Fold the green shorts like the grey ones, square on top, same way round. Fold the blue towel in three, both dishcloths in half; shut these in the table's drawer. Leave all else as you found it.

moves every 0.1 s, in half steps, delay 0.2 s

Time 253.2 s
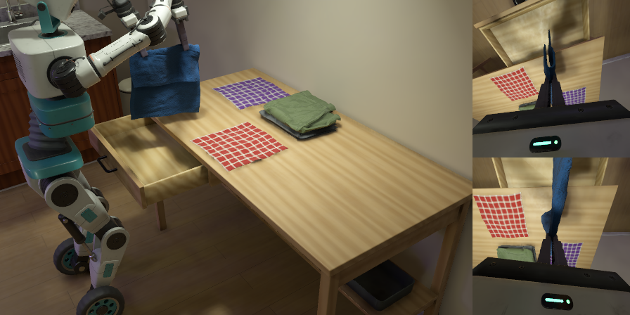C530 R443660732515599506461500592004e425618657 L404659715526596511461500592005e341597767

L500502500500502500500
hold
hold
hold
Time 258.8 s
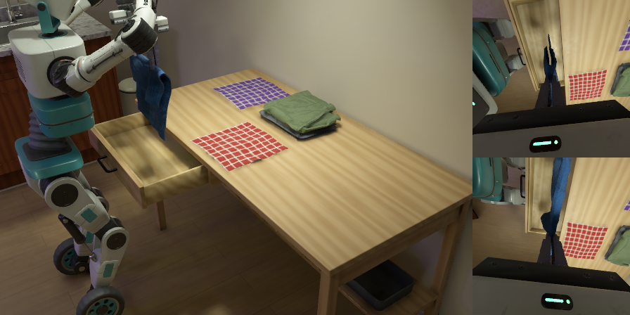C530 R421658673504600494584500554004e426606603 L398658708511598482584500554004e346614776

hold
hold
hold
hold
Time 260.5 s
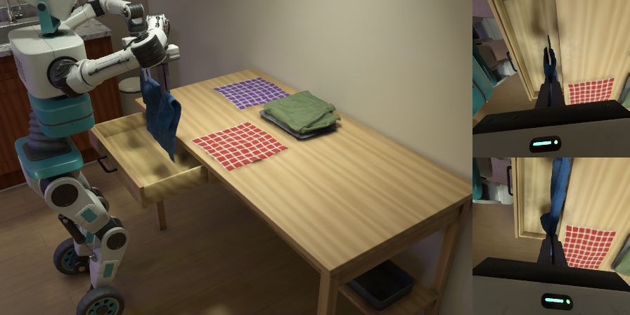C530 R429686674503600495584500554004e431617603 L406686710510598484584500554004e350626778

R511544506 L509544505
R505534504 L503534503502502501500
R498522499502502501500 L498524499
R495518496 L495518496
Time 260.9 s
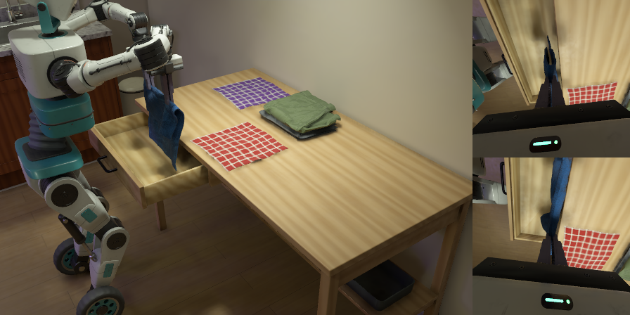C530 R431695676503600495584500554004e433620604 L408695711509598485584500554004e352630778

R495516496 L495516496500500500500
R489514494499500502500 L489514494499500502500
R481512489497500503500 L480512491499500504500
R478512485497502503500 L477512487497500503500
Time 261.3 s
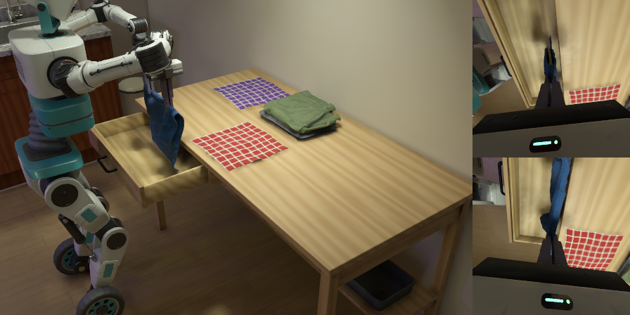C530 R430699675503600496584500554004e434622604 L407699711509598485584500554004e352632778

R478512485496502505500 L477512487497502503500
R478512485 L477512487498502506500
R478512485499500504500 L478512485498500506500
R478510485498500506500 L478512485498500506500
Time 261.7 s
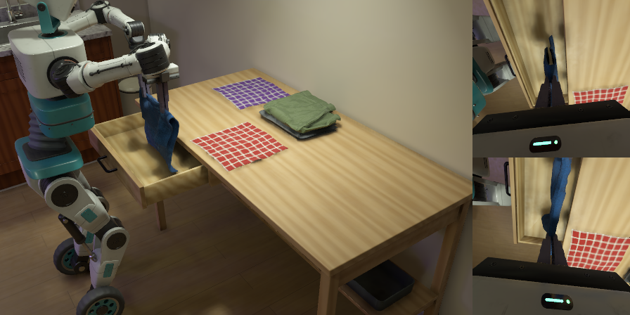C530 R425702672500600493584504554004e434623603 L402702708507598483584503554004e352634779

R478512485496500505500 L478512485496502505500
R479516486496500505500 L478516485496502505500
R479520486496502505500 L479520488
R479520486498502506500e499502496 L479522488499500504500
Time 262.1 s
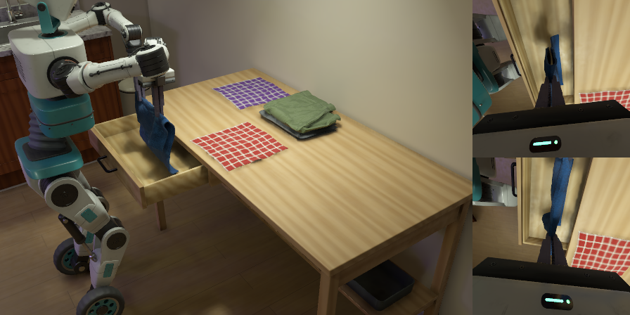C530 R420705669497600492584507554004e434625601 L397705705503598481584507553004e352636779

R479520486499500504500 L479522488496500505500
R479520488497500503500 L479520486496500505500
R479522488496500505500 L479520488498500506500
R481522487498500506500 L479522488498502506500
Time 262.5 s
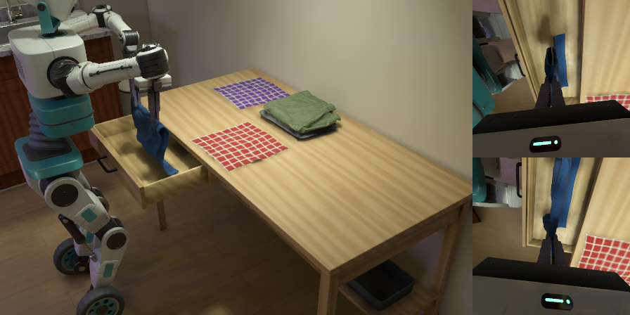C530 R416709666494599490584510554004e434626601 L393709702501598479584510554004e352638779

R479522486498500506500 L479522486496502505500
R479520486496502505500 L479520486496500505500
R479520488 L479520488
R478522485496500505500 L479524488499500504500
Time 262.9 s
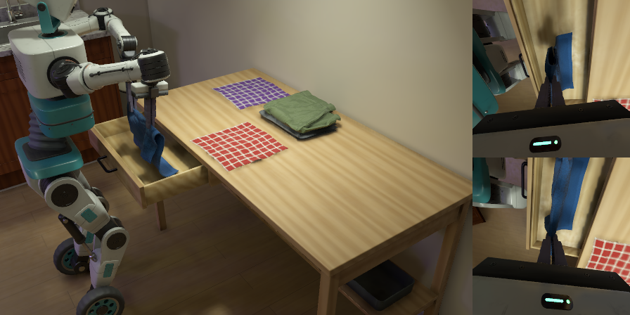C530 R411714663491599488583514554004e435628600 L388714699498597478584514553004e353641779

R478524485 L479524486498500506500
R481524487498500506500 L479524486496500505500
R479526486498500506500 L477526487496500505500
R479526488496500505500 L477526487498500506500
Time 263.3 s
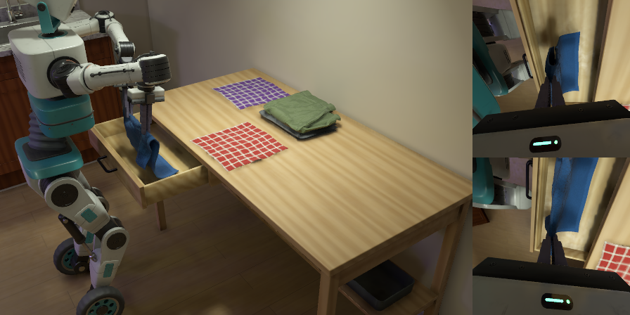C530 R407719660489598486583517553004e435631601 L384719696495597476583517553004e353644779

R477524487 L478524485498502506500
R479524486499500504500 L479524486496502505500e504508495
R481522487498500506500 L481522489e500510500
R488514491 L488514493e501508498
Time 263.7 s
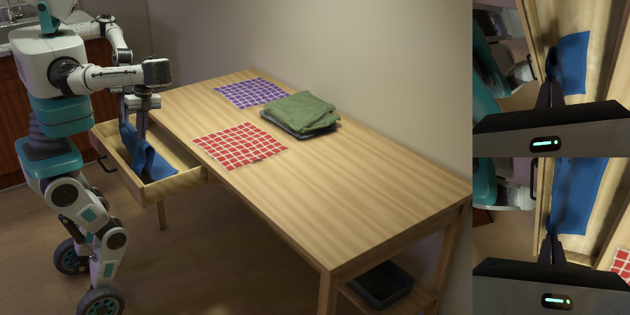C530 R402725657486598484582520553004e436634601 L379725693492596474583521552004e354648778

L494506498499500502500
R498500499
hold
hold
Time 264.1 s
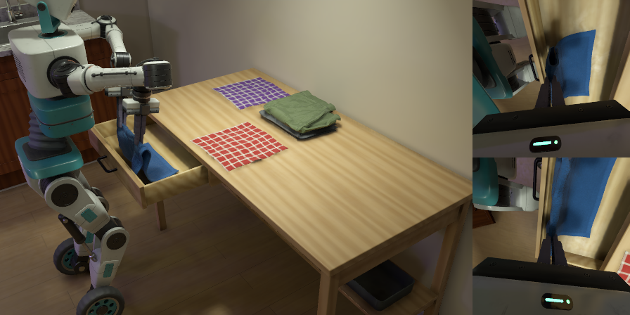C530 R400727656484597484582522553004e436635601 L377727692491596473582522552004e354649778

hold
hold
hold
hold
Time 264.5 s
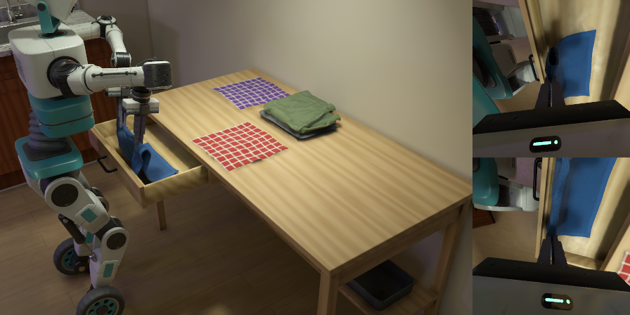C530 R400727656484597484582522553004e436636601 L377727692491596473582522552004e354650778

hold
R494506500499500502500 L493506502499500502500
R487514502497500503500 L487512502499500504500
R485516501497500503500 L485516501
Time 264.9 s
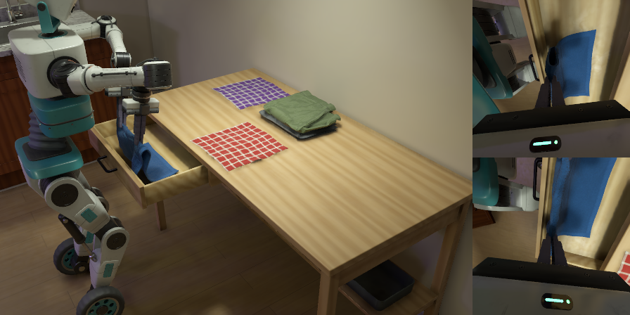C530 R400727656484597484582522553004e436635601 L377727692491596473582522552004e354650778

R485516501499500504500 L485516501497500503500
R483516500499500504500e504504512 L483516500
R485514501499500504500e503502514 L484516503499500504500
R492512505497500503500 L492514505499500504500
